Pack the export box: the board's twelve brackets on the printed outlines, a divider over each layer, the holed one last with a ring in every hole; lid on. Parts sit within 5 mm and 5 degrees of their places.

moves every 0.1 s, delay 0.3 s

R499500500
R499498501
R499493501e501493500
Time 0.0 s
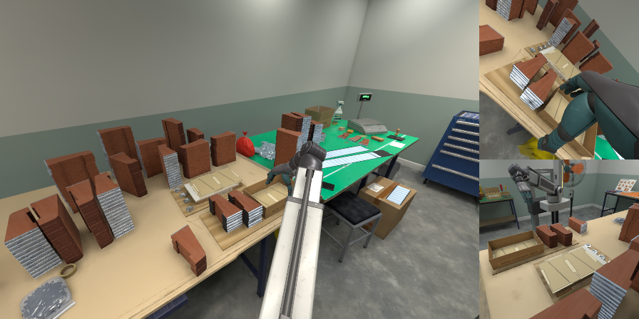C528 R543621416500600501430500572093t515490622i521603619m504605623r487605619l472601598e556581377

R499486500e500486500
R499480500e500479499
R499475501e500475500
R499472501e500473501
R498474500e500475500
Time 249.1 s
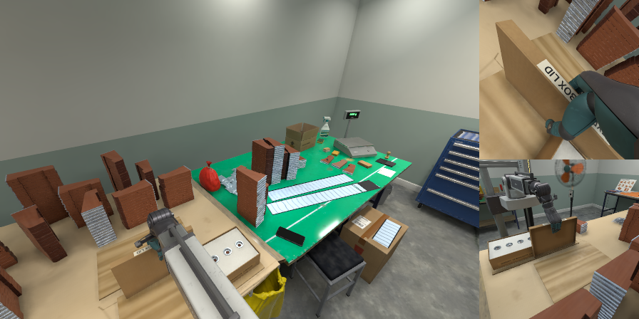C528 R411682379514597479428524565035t515519622i521568623m504569623r487569619l472581606e442627355

Rt499506500i500496500m500495500r500495500l501490501
Rt500506500i500496499m500495500r500495500l501492500
Rt500506500i500495499m500495500r500495500
Rt500506500m499495500r500495500l500499500
Rt500506500i500501500m499495500r500495500l500498500
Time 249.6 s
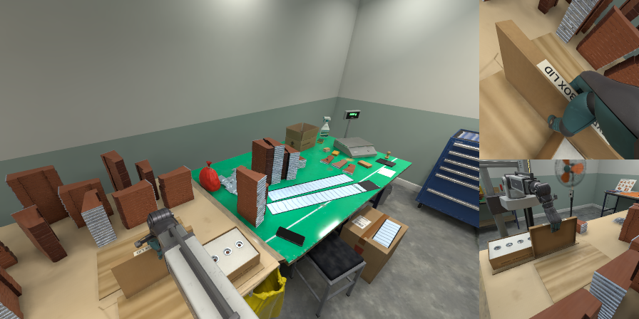C528 R411682379514597479428524565017t515529622i521561622m504561623r487560619l472569608e442627355

Rt500505500i500499500m500495500r500495500l500496500
Rt500506500i500497500r500497500l500494500
Rt500506500i500501501l500495500
Rt500501500i500499500l500494500
Rt500500499i500496499l500493499
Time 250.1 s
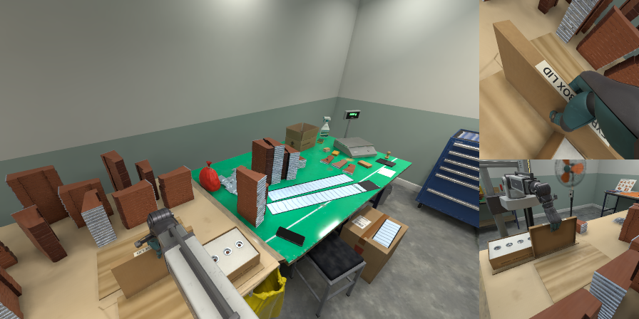C528 R411682379514597479428524565004t515537622i521558622m504553623r487553619l473564608e442627355

hold
Rt500505498i499500500m500498499r500499500l500496499
Rt501511497i499500500m500498499r500497500l500496499
Rt501515495i500497499m500497498
R500499501t501515495i500494499m500495498
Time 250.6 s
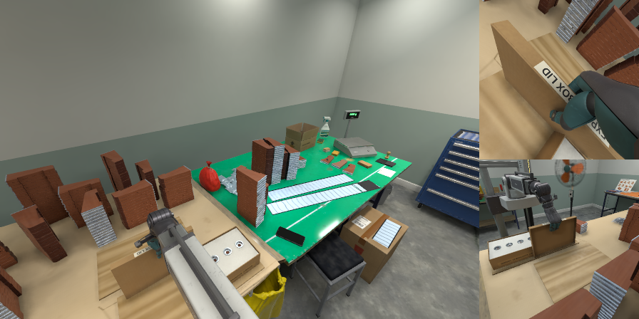C528 R411682379514597479428524565001t515537623i521554621m504552623r487552619l472554607e442627355

R500497501t501513495r501498499
R499490501m501494497r501497499
R499482502
R498471504499500499500
R499462505498500499500
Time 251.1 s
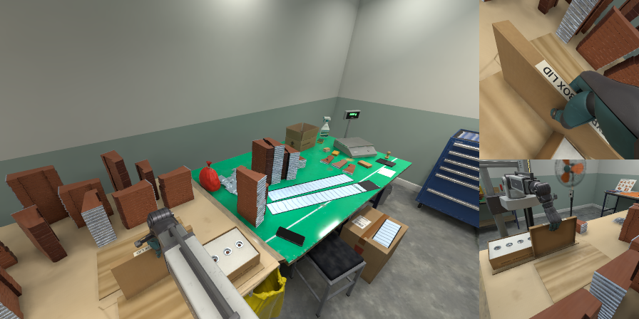C528 R411681379514597479428524565000t515541622i521556621m503553624r487549620l472551606e442627355

R504456507496500498500
R514456509494500496500
R532473511490500493500
R549493512487500491500
R557503513486500490500
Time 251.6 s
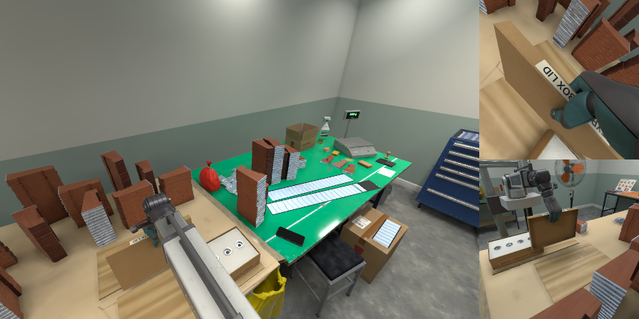C528 R412661381516596476429529564000t516540623i521555621m504552623r488548619l472550606e442608360

R559505512486500490500
R558506510487500490500
R558507507488499491500
R559509504489499492500
R558511500490500492500
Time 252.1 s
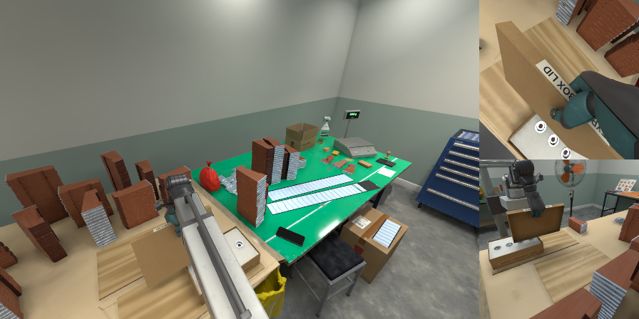C528 R437657386529585456434551556000t516540623i521555621m504552623r488548619l472550606e455606373

R552511498492500493500
R546509498493499494500
R536508498495499495500
R526506499496500497500
R513504500498500498500
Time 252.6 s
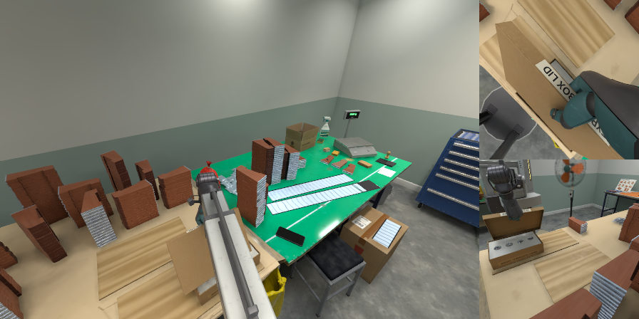C528 R468661386539571441442569544000t516540623i521555621m504552623r488548619l472550606e475612382

hold
R500500500
hold
R499502501
R498508503498499500500
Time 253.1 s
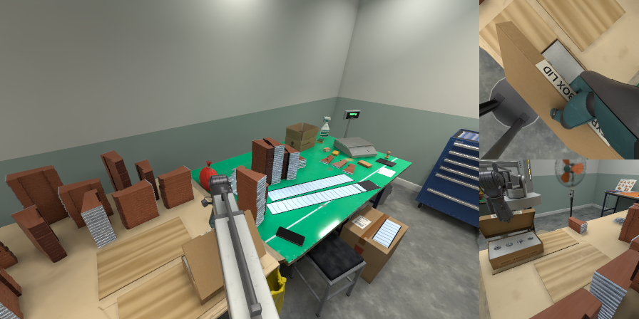C528 R480664385543565438446574540000t516540622i521555621m504552623r488548619l472550606e482615383

R498515504
R498518504497500499500
R497518504497500499500t499512495m500495498
R497518505498500499500
R496517506498500499500
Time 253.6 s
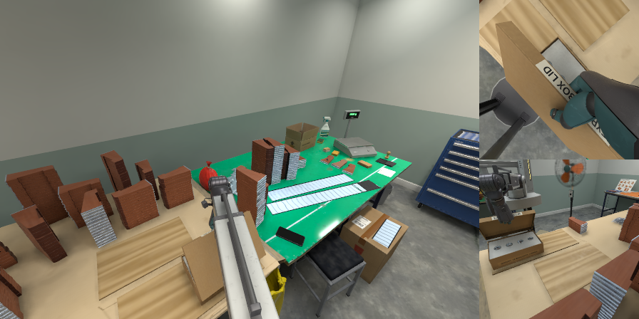C528 R480668385544564436445575538000t516540622i521555621m504552623r488548619l472550606e481620386

R496516506497500499500
R496513506498500499500
R497508504499500499500
hold
hold
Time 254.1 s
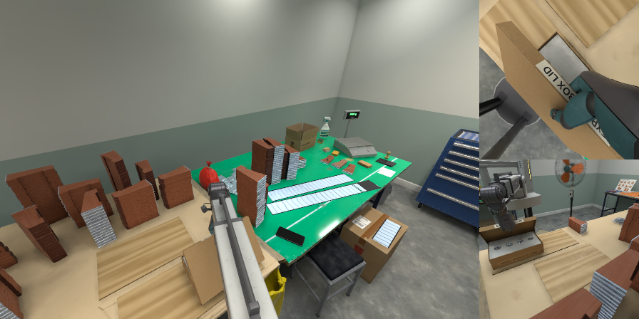C528 R479677388545559433447578533000t515540623i521555621m504552623r488548619l472550606e479628391

hold
hold
hold
R498499500
hold
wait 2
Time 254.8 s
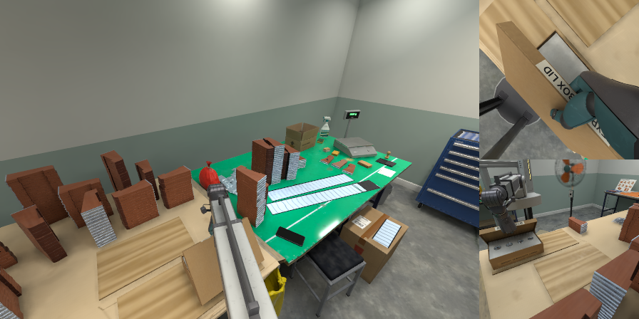C528 R478678388545559433447578533000t515540623i521555621m504552623r488548619l472550606e479628391

R498502504t499510496i500496499m500497499
R496503508499500499500t499508497i500497499r499500500
R493505511497500498500t499507497i500498499m500498499
R490508513497500498500t498506498
R488512516497500498500
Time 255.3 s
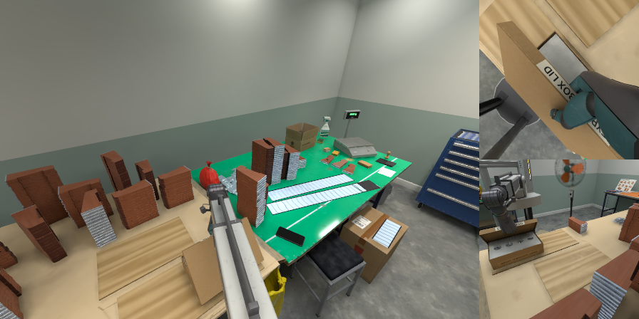C528 R477679390545558432448579533000t515540623i521555621m504552623r488548619l472550606e477629393

R488515517497500498500i500499500r501500500
R488518517496499498500t499509497
R488519516496499498500i500499500
R489520514497500498500
R491518512497500498500
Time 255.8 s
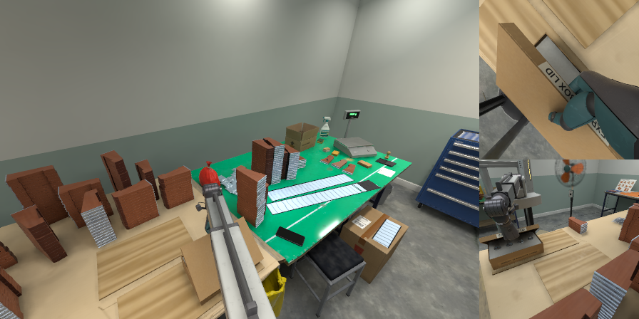C528 R472685397548549428452584526007t515532625i521557622m504550622r488548619l472550606e470637405

R490511514498500499500
R488505516499500500500
R489502516
R491501514
R494500509i500495499
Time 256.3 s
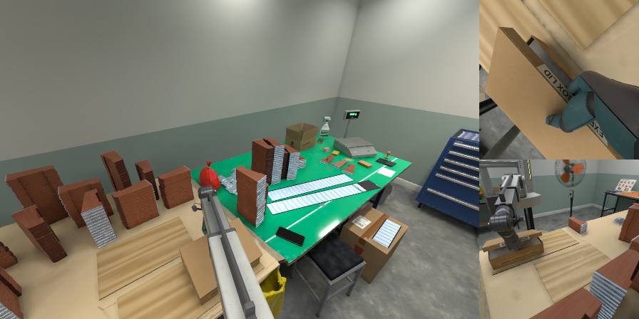C528 R467692404551541424457588519015t516525626i522561622m504550622r488548619l472550606e463646416

Rl501500500
hold
hold
R497498504t499510498i500497499
R496497506t500501500i499500500l499500500
R496498507t500500499i500501500m500501500r500501500
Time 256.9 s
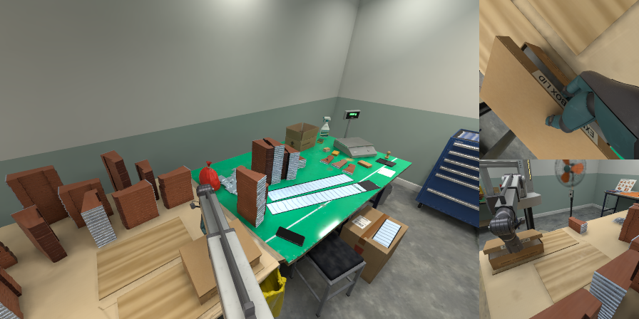C528 R465692408551542424457588520017t516524626i522562623m504550622r488548619l472552606e461646419

R497499506t500500499l500501500
R497499505i500501500m500502500r500501500l501502500
R498500505t499500500i500501500m500502500r500501500
R498500504t500497499i500505500m500505500r500505500l500505501
R498500504t499500498i500507500m500512500r500513499l499509501
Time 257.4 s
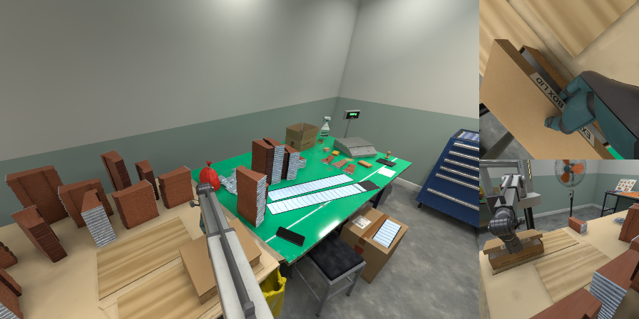C528 R463692410550542425456588520021t517521626i522564623m504551622r488550620l471552607e461645421

R497501505t499502497i500509500m500512500r499521499l499513501
R496502506t499501498i499510500m500514500r500517499l500513501
R495501507t499497498i499510500m500512500r500511500l500512500
R495500509t499496499i499508500m500510500r500507500l500512499
R495499509i500504500l501509499
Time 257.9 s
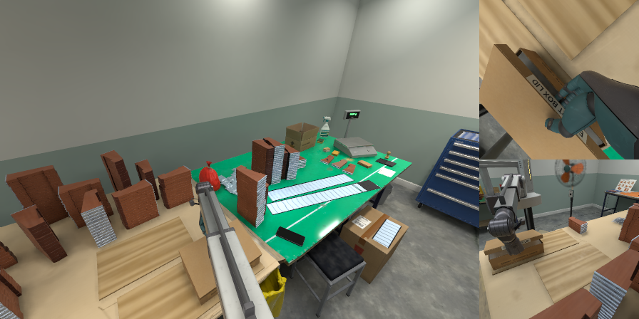C528 R462692413550543425456587520033t516521623i522573623m504565623r487568619l471565608e459646423

R494497508501500500500i500501500r500503500l501505499
R496494503505501500500i500499500
R499492498510503501500i500498500
R501490492516506502500i500497500
R501488488521507503500i500497500
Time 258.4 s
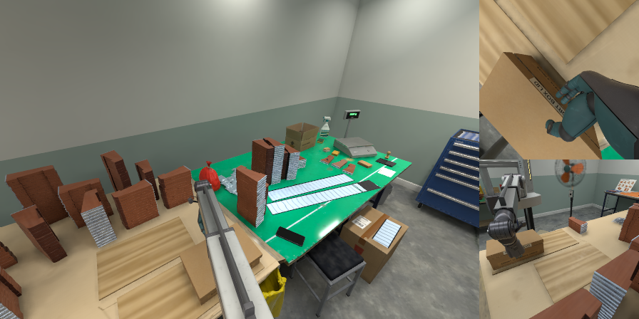C528 R460692417550543425456587521047t515518622i521582623m504577623r487577619l472579607e457645427

R504487484523507503500i500497500
R508489479521506503500
R518496470513504502500
R527504464
R525506469
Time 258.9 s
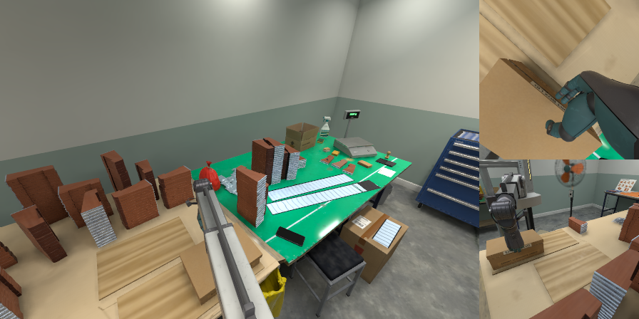C528 R460686411540570440457572555045t515517622i521578623m504577623r487577619l472579607e464631401

R518504478
R509502489
hold
hold
R499500501500500500500
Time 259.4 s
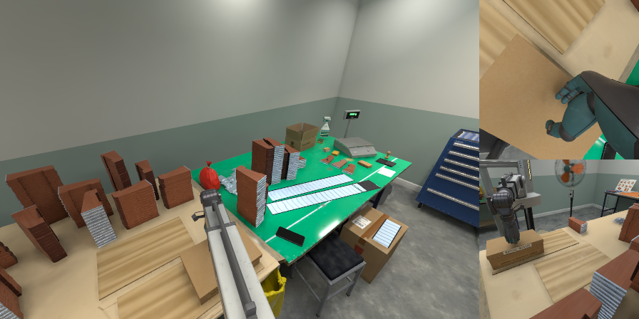C528 R471688396538575445458567561045t515517622i521577623m504577623r487577619l472579607e474632384

R499501501
R499504502
R499507502
R499507502
R499506502
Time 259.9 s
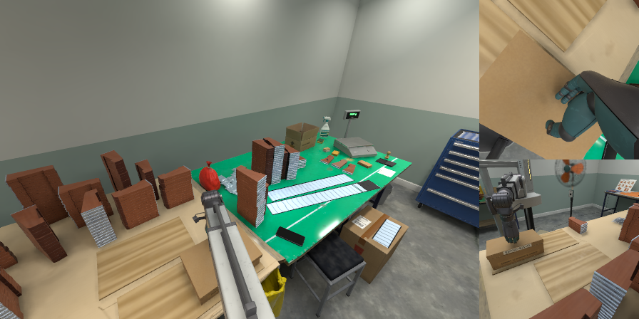C528 R471688396538574445458567561045t515517622i521577623m504577623r487577619l472579607e474632385

R498503502
R497502503i500503500
R496502505i500504500
R496501506i500505500m500503501
R496501505i500506500
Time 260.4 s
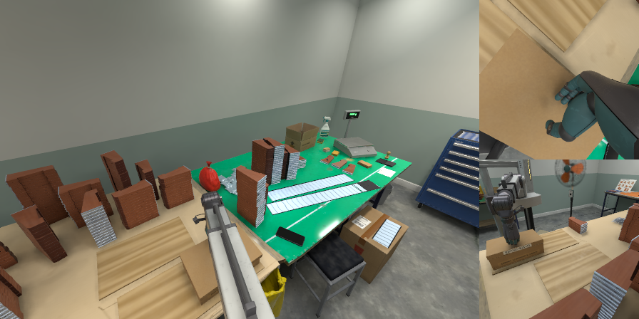C528 R471691397538575445457567561042t515517622i521574623m504575622r487577619l472579607e474634386

R496502505i501507500m500504501
R496501505i500502500m500501500
R497500505i500499500
R498500503i500498500m500499500
Ri500498500
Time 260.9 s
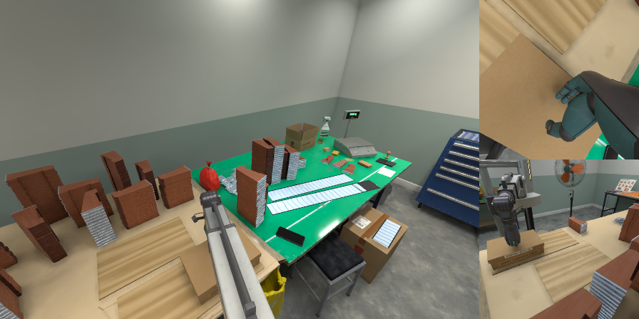C528 R469691399538574445458567561046t515517622i521579623m504578623r487577619l472579607e472634388

hold
hold
R503504496t500497500i500504500m500504500r500504500l500504499
R506509493t500493500i500507500m500507500r500508500l500507499
R505508494t500490500i500510500m500510500r500510500l500508498
R502505497t500489500i500510499m500511499r500511500l500509497
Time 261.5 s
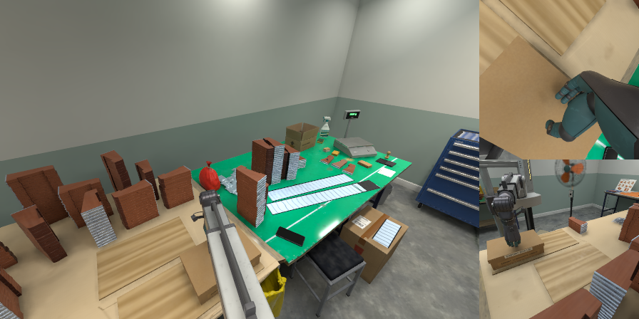C528 R468691400538574445458567561045t515517622i521577623m504577623r487578619l472579607e472635388

R501504498t500489500i500516498m500515500r500510500l500509497
R501502499t500490500i500520496m500519499r500509500l500508497
R501494500501500501500i500521495m500521499r500509500
R500484502503500502500i500521495m500521499r500510499
R501471503505500503500i500514495m500516498
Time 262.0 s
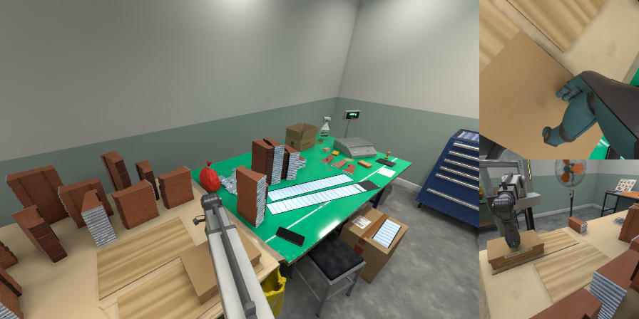C528 R470693398538575446457566562065t515504622i521583623m504585622r487588619l472592603e473636387

R502462503506500505500i500498501m500501500r500502500
R501460503506500505500i500492503m500492501r500499500
R500462503506500505500i500492503m500491502
R500469502505500504500m500494501
R501478502504500503500
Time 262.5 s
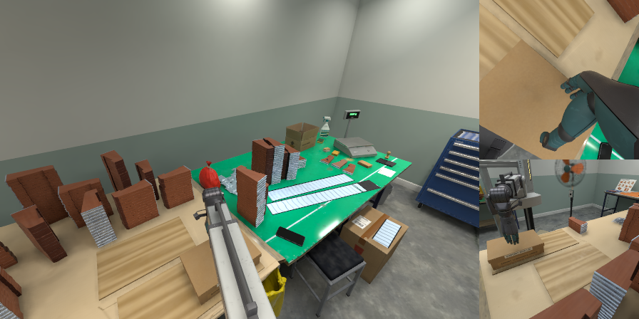C528 R471679398533582453453557567092t515498622i521604619m504606622r487599619l472596601e478622381

R500489502i500499500
hold
R499500501
hold
hold
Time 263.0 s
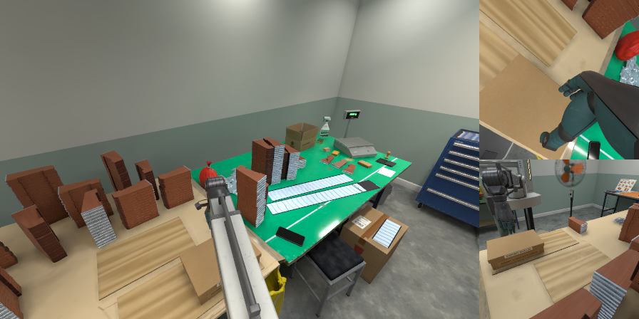C528 R471667399528587459450550571085t515498622i521597621m504598623r487598619l472596601e480614378

hold
hold
hold
hold
hold
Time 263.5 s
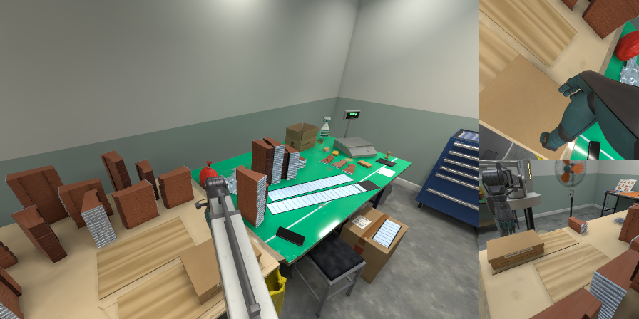C528 R471667399528587459450550571085t515498622i521597621m504598623r487598619l472596601e480614378

hold
hold
hold
hold
hold
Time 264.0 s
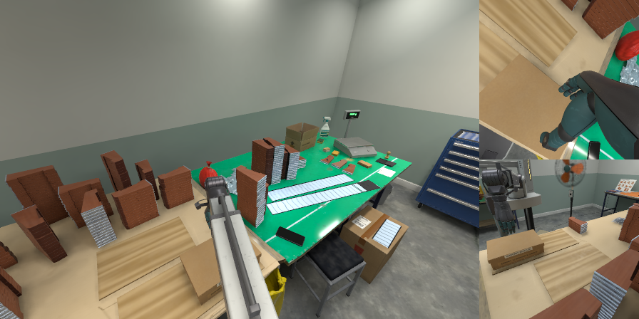C528 R471667399528587459450550571085t515498622i521597621m504598623r487598619l472596601e480614378

done
